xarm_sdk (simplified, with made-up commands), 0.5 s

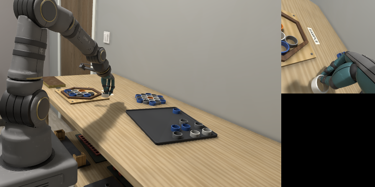R 445 222 61, 3 3 -100, 90 43 4, 0, tips 12 34 104, 17 43 106, 3 43 105. Base. Camera -71 -665 374, 60 75 -28, 79 -60 10
arm.set_servo_cartesian([445.4, 222.0, 61.0, 177.7, -0.7, 115.3])
arm.set_gripper_position(0)
arm.move_thumb(12.2, 34.4, 103.9)
arm.move_index(17.1, 43.2, 105.6)
arm.move_middle(3.2, 42.5, 105.4)
base.move(0.0, 0.0, 0.0)

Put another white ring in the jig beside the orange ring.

arm.set_servo_cartesian([440.8, 360.2, 52.7, 176.5, -0.6, 130.3])
arm.move_thumb(13.3, 42.8, 101.0)
arm.move_index(17.2, 37.6, 102.9)
arm.move_middle(3.4, 39.8, 104.1)
base.move(0.0, 0.1, 0.0)
